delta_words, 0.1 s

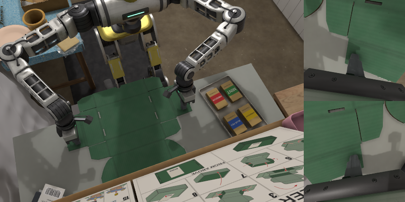R -298 1004 292, 9 96 -26, 32 -27 -91, 0. L 146 1004 450, 8 96 -26, -33 28 90, 0. Base. Camera 1821, 1 90 43, 100 -1 0

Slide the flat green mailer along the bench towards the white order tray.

R right 24 down 7 away 25 tipaway 1 open 1 L right 25 down 7 away 24 tipaway 1
